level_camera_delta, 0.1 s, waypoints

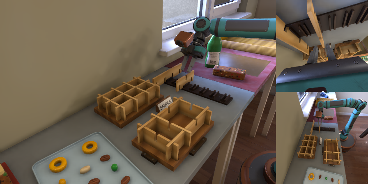R 228 421 950, -40 81 -43, 73 0 -68, 27. Camera 1488, -2 50 87, 100 4 0

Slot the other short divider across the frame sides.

R501509502500501499500
